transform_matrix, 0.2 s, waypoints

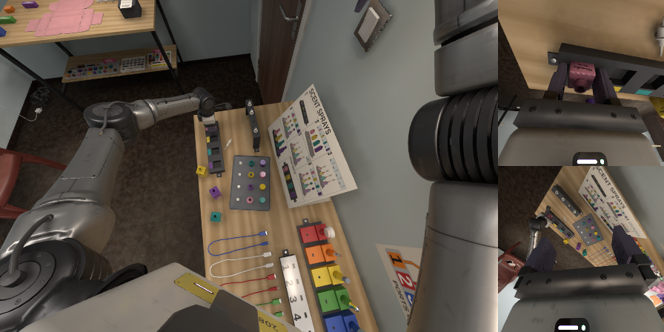R 640 44 591, 22 10 -97, 0 -100 -10, 94. L 588 393 44, 0 1 -100, -83 -56 0, 45. Base. Head 24 69. Camera 211 22 750, 33 15 -93, 40 -91 0
right matrix: 0.976 -0.002 0.220 0.640 -0.023 -0.995 0.097 0.044 0.219 -0.100 -0.971 0.591; gripper: 0.094
left matrix: 0.562 -0.827 -0.005 0.588 -0.827 -0.562 0.007 0.393 -0.008 0.000 -1.000 0.044; gripper: 0.045
base: 0.000 0.000 0.000
head: 0.415 1.201

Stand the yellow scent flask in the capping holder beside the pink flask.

right matrix: 0.975 0.005 0.221 0.640 -0.019 -0.994 0.104 0.044 0.220 -0.106 -0.970 0.591
left matrix: 0.563 -0.826 -0.002 0.587 -0.826 -0.563 0.000 0.393 -0.001 0.002 -1.000 0.073; gripper: 0.050
